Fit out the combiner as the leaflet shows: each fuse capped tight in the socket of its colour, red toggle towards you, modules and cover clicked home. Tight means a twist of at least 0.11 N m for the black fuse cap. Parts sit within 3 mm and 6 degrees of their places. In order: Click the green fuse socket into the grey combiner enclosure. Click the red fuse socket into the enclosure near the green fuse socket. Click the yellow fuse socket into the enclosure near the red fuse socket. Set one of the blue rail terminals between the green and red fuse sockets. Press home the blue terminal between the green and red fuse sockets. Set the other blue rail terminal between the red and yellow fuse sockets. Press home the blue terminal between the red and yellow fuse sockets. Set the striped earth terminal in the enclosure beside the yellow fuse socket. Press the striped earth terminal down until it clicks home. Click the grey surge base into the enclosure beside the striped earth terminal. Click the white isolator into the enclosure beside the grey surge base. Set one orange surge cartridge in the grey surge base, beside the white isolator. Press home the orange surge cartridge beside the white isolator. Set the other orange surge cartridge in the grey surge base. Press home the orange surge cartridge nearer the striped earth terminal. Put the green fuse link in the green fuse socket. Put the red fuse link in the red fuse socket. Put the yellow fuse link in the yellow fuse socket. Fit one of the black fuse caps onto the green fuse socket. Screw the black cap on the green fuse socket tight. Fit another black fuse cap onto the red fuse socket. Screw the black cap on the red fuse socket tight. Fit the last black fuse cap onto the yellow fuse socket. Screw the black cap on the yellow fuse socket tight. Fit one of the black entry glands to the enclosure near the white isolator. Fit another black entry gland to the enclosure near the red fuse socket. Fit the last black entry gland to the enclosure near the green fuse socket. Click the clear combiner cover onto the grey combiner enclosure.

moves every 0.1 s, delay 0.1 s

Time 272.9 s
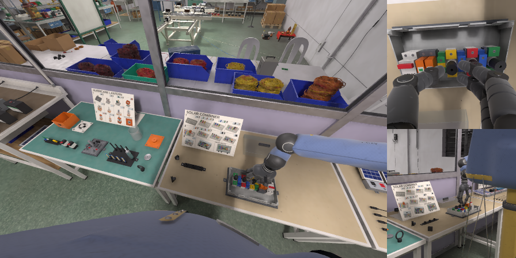C550 R595703315500600499402500518025t500475677i515523678m485523678e685575274

R499499500500454500500
R499498500500454500500e501495500
R499498500500454500500
R498499500500453500500e501497500
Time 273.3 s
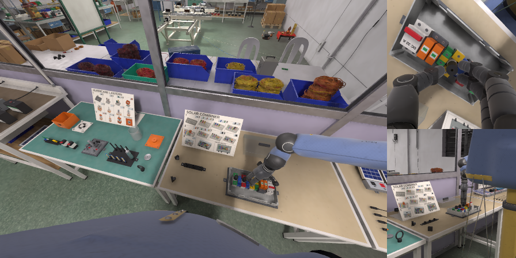C550 R595703315500600499414500450025t500475677i515523678m485523678e684573275

R498499499500454500500
R498499500500454501500e500495500
R498499500500454501500
R498498500500454500500
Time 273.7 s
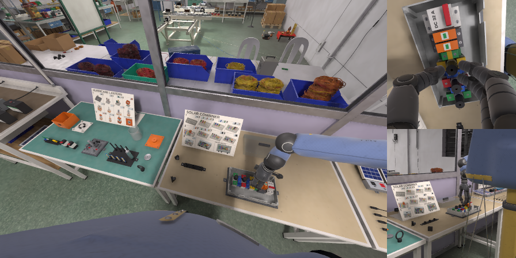C550 R594704315500600499468499405025t500475677i515523678m485523678e684571277

R498498499500454500500e501495501
R498499499500454500500
R498499499500454500500
R499498499500454501500e501495498
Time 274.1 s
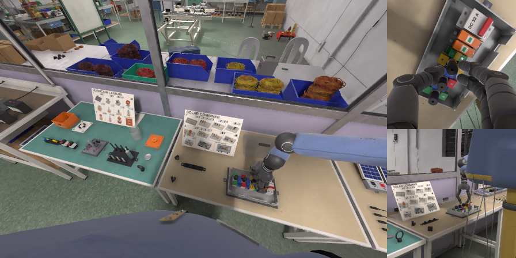C550 R594704315500600499537499407025t500475677i515523678m485523678e683570279

R499498499500454501500
R498499499501454500500
R498499498500453500500e501497500
R499499498500453500500
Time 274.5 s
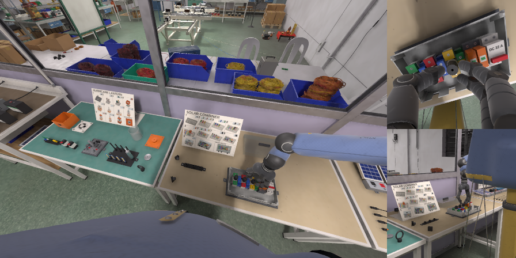C550 R594704315500600500589500454025t500475677i515523678m485523678e683568280

R499499499500454500500e501493501
R499499499500454500500
R498499499500458501500
R499501499500466501500
